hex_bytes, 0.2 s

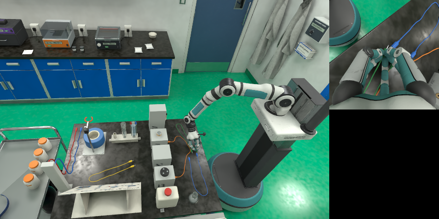R 352 1314 879, 28 75 -60, -96 20 -20, 9, tips 0 -13 147, 11 -4 145, 9 10 146, -4 11 144, -10 -7 144. Base. Camera 1330, 5 71 70, 100 -8 0

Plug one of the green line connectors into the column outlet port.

800800800800800800FFF800800800800800800800800800800800800800800800800800800
